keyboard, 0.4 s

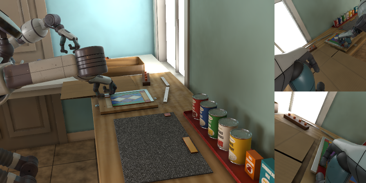R -211 619 1593, 12 98 15, 98 -15 15, 13, tips 24 34 134, 26 79 136, 9 56 79. L -468 420 1894, -3 98 -17, -99 0 17, 19, tips 25 -31 133, 25 -86 135, 9 -54 93. Camera 641, -2 35 94, 100 6 0

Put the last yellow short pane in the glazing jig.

R> d3 r14 s3 z7 thumb 0 -3 0 index -1 7 0 middle 0 -1 10 L> x1
